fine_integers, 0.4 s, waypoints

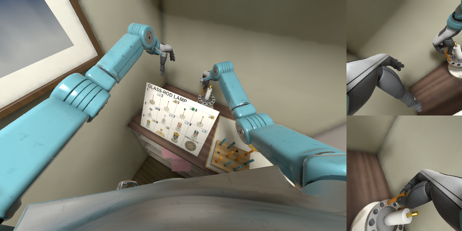R 638 -282 206, 4 0 -100, 100 -7 4, 0, tips 15 37 124, 16 58 125, 6 45 62. L 656 -57 355, 10 -11 -99, -80 58 -15, 96, tips 15 12 123, 21 -106 124, 4 -106 125. Base. Camera 99 -10 701, 57 -8 -82, -14 -99 0
63837,-28215,20585,22743,21234,500,0,1527,3698,12410,1590,5822,12514,640,4509,6247,65571,-5714,35542,-14026,27554,-2276,9600,1518,1198,12310,2120,-10566,12424,409,-10620,12530,0,0,0

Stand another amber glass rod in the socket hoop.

63846,-28164,20260,23017,20937,483,153,1521,3525,12419,1577,5990,12522,637,4509,6233,65549,-5731,35553,-14027,27554,-2276,9600,1517,1197,12310,2120,-10566,12424,410,-10619,12530,-2,6,0
